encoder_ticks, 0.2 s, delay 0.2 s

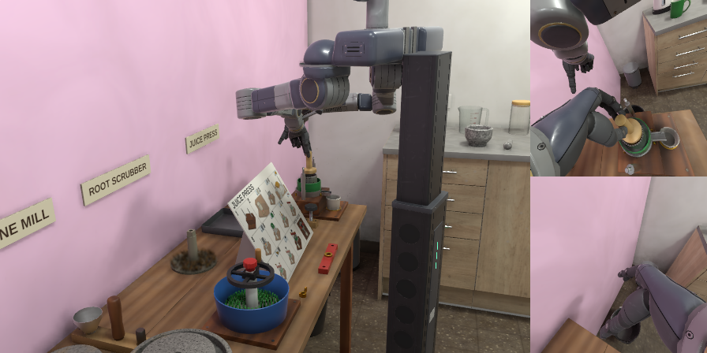R joints 63 63 -91 82 21 -59 112, 622 -396 250, 50 22 -84, 39 -92 0, 96, tips 15 -12 123, 24 106 124, 6 106 125, -10 40 66, -22 39 60. L joints -16 77 -98 60 79 -37 29, 421 -276 239, -22 -15 -97, -56 83 0, 16, tips 14 -29 124, 23 -61 125, 6 -60 125, -10 -43 56, -22 -42 51. Torso joints 747. Base. Camera -513 1294 725, 56 -77 -30, -81 -58 -4
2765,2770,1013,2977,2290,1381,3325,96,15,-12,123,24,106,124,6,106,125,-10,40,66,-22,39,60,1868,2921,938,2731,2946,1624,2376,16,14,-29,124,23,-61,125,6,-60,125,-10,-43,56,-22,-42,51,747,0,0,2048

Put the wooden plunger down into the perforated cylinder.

2765,2770,1013,2977,2290,1381,3325,96,15,-12,123,24,105,125,7,107,125,-10,40,66,-21,39,60,1871,2922,937,2735,2944,1624,2378,1,16,-45,119,21,-50,121,6,-55,123,-10,-43,56,-21,-41,51,747,0,0,2048
